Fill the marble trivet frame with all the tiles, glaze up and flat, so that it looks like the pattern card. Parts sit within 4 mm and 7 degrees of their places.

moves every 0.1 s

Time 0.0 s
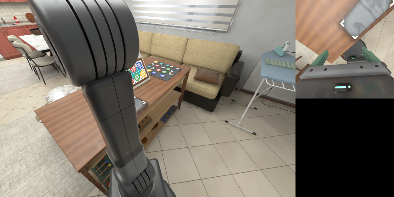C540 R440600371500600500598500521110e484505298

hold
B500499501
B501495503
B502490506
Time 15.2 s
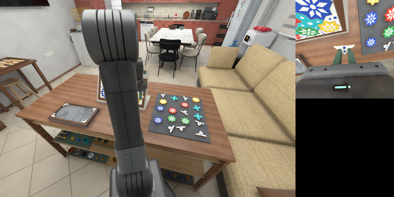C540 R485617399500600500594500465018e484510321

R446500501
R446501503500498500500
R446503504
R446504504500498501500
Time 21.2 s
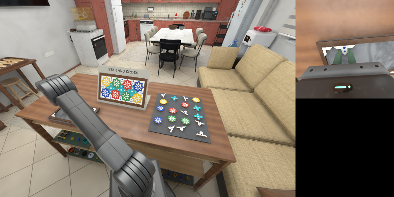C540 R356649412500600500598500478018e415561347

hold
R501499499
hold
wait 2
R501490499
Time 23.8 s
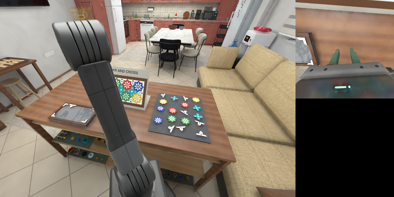C540 R445637389499600500599501489034e467514326

R550499487
R550499487500498499500
R550500487
R551500487500498500500
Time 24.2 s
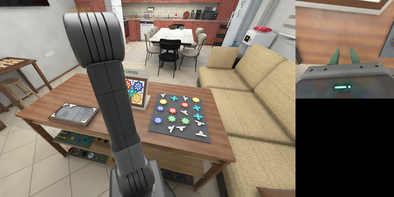C540 R467637384499600500600501492034e477511321

R551499487
R550499487500499499500
R550500487500498499500
R550500487500498499500
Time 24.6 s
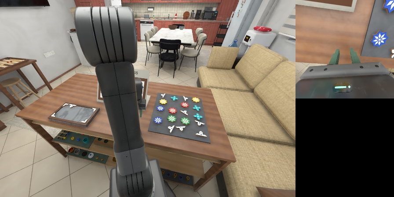C540 R489637378499600500600501495034e485509317

R550499488500498499500
R550499488
R551500488500498499500
R551500488
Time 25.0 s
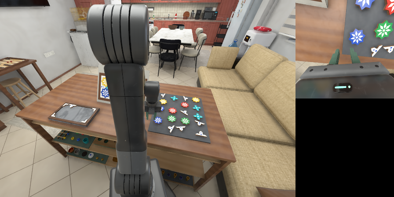C540 R511637372499600500600501498034e492508315

R551500488500498499500
R550502487
R550505487499498499500
R551507488
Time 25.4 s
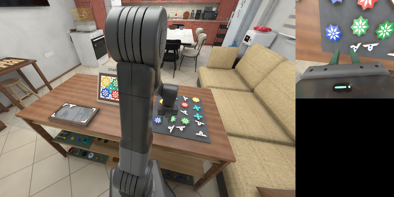C540 R533638367498600500600502501034e500509317

R550509489500498499500
R544511490
R536512492500499499500
R526510494500499499500
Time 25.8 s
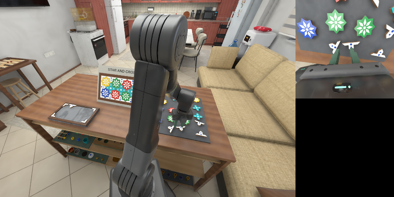C540 R552643362498600500600502503034e510512322

R517507497500499499500
R508504498
hold
hold
hold
